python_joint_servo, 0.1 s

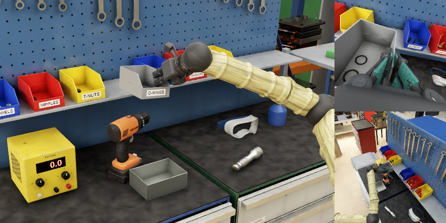R joints 151 76 58 105 57 88 67, 702 -677 359, 62 -58 -53, -73 -68 -10, 3. Torso joints 612. Camera 383 798 877, 18 -90 -39, -98 -20 2
arm.servo_j([2.644, 1.329, 1.007, 1.825, 0.990, 1.539, 1.178])
arm.gripper.move(0.003)
torso.move(0.612)

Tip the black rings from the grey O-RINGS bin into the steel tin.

arm.servo_j([2.648, 1.319, 1.051, 1.839, 1.121, 1.604, 1.299])
arm.gripper.move(0.000)
